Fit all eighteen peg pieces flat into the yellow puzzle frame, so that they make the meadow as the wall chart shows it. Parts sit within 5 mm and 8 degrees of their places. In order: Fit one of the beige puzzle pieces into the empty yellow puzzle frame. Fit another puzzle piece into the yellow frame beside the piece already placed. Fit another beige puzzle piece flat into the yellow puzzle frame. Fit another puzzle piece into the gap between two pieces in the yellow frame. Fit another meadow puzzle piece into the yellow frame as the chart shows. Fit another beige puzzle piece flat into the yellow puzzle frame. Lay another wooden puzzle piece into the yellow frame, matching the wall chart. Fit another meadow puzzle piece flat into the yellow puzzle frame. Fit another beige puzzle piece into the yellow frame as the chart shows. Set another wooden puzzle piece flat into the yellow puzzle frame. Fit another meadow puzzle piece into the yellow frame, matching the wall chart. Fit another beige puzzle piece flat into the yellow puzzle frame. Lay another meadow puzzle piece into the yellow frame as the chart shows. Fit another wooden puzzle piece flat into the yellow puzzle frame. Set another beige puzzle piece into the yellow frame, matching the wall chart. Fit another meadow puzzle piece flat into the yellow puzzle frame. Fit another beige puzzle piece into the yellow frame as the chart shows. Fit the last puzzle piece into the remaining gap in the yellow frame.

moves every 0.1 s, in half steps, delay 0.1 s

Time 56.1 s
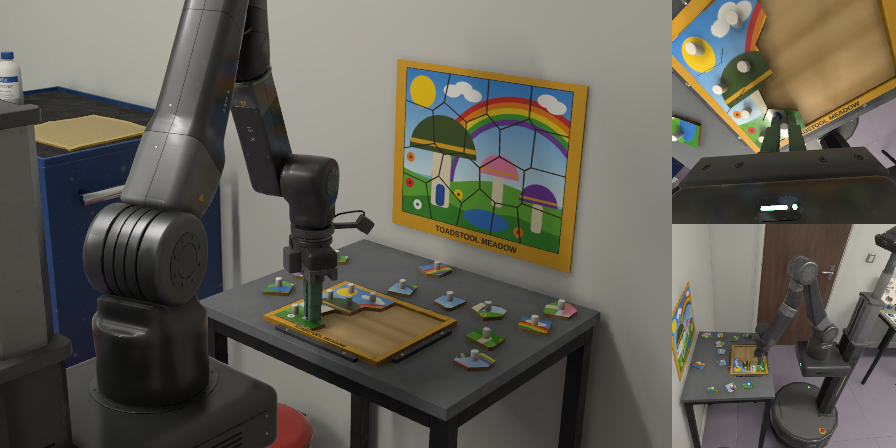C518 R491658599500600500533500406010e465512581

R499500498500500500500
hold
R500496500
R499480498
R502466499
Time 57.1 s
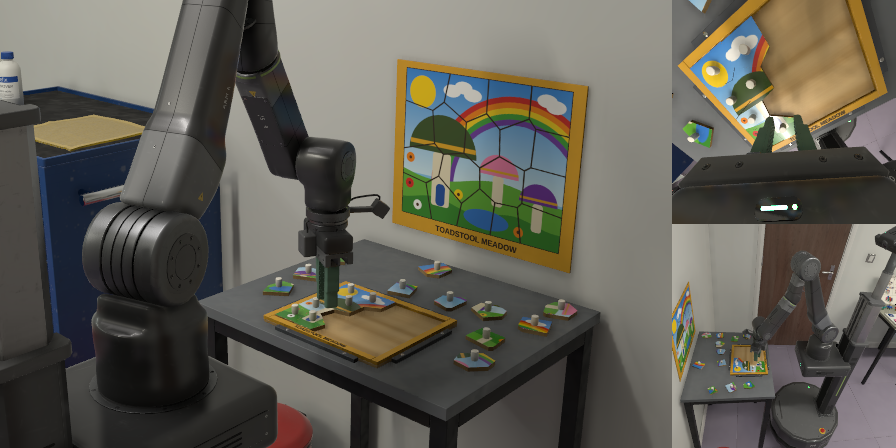C518 R499651601500600500534500406027e467509575

R604494517500496500500
R604494517499496498500
R606496517499496498500
R604498517500496500500
R604500516500496500500
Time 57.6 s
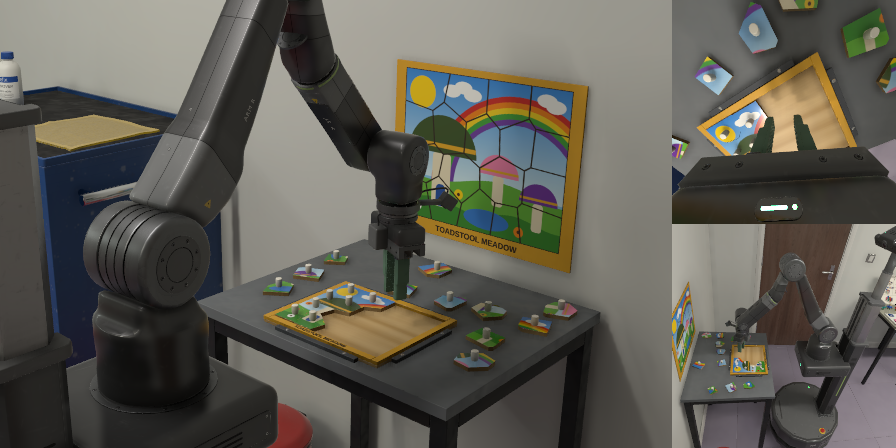C518 R528649606500600500538500407027e482516576

R604502516501496497500
R604504517501496497500
R595506516499496498500
R584508514499496498500
R557514509
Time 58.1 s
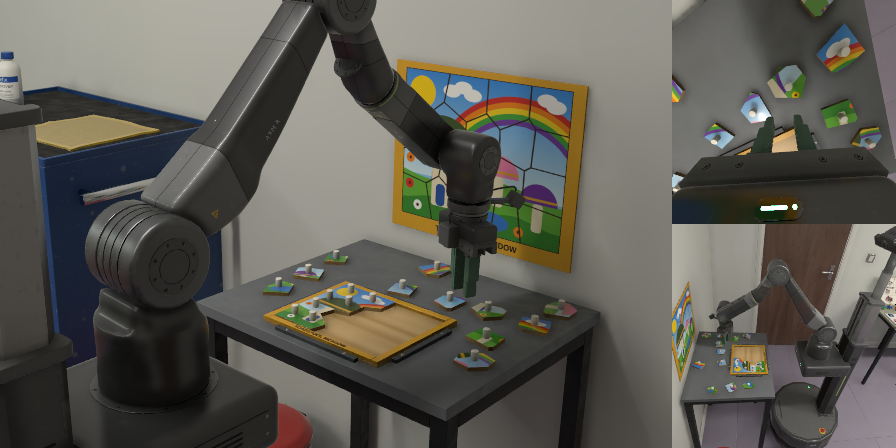C518 R556651611499600500541500409027e498528579

R534518505
R514512503
hold
hold
hold
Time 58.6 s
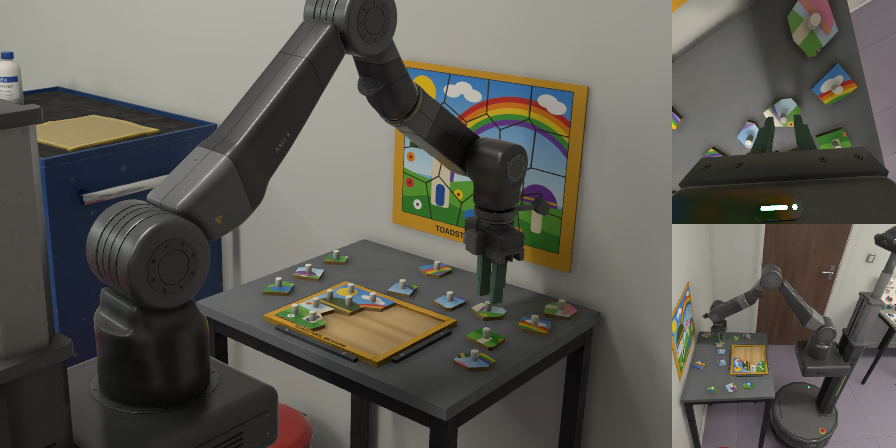C518 R566654613500600500542500409027e504534581

hold
R497510499
R497520499
R497522499
R497516499
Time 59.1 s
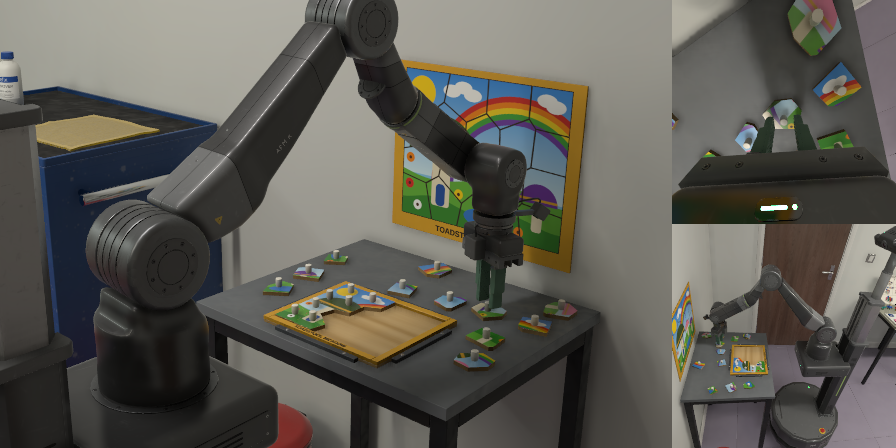C518 R565657613500600500542500409027e504535581

R499508498
R500502500
hold
hold
R497498499500498500473
hold
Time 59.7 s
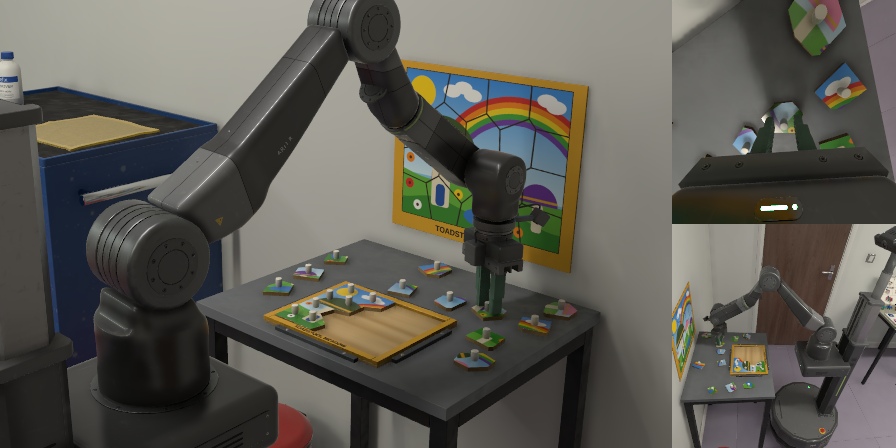C518 R566659613500600500542500409027e505537582

hold
hold
hold
hold
R497496499
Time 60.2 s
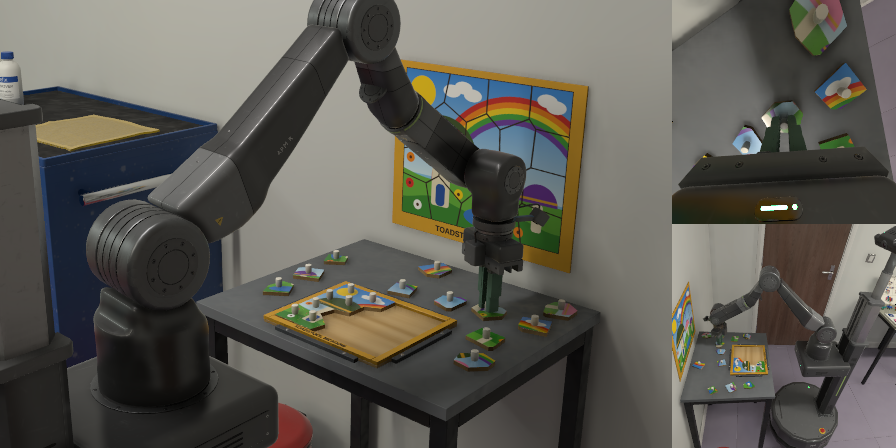C518 R565659613500600500543500410011e505537582

R497484499
R496468499
R482454496500502500500
R461452491500504500500
R431464487500504500500
